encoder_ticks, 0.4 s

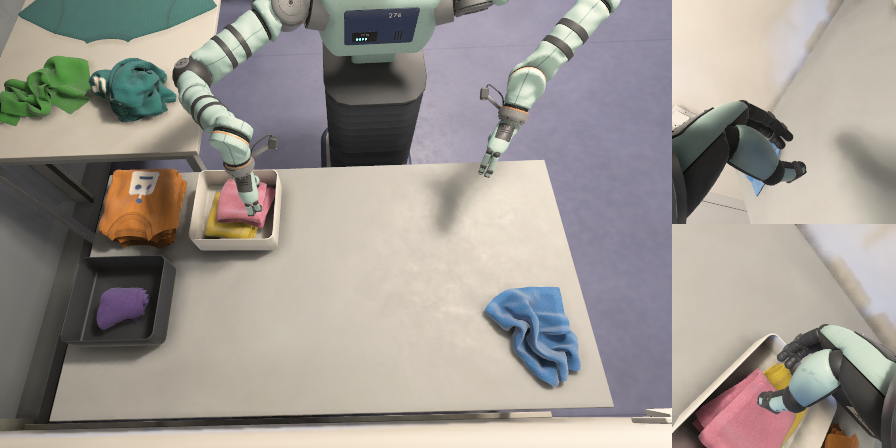R joints 63 69 -32 95 110 -113 71, 552 -326 923, -35 0 -94, 94 0 -35, 43, tips 13 12 105, 18 67 105, 3 67 105. L joints 145 86 -147 129 44 -25 88, 506 232 943, 19 -8 -98, -89 41 -21, 28, tips 12 -19 104, 18 -60 105, 3 -60 105. Torso joints 174. Base. Camera 1045 -122 1797, -42 -1 -91, 3 100 -3
2762,2830,1684,3129,3296,761,2853,43,13,12,105,18,67,105,3,67,105,3698,3025,377,3519,2546,1759,3053,28,12,-19,104,18,-60,105,3,-60,105,174,0,0,2048

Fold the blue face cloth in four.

2815,2765,1631,3061,3319,712,2882,36,13,15,105,18,65,105,3,66,105,3697,3026,378,3519,2545,1759,3053,28,12,-19,104,18,-60,105,3,-60,105,175,0,0,2048
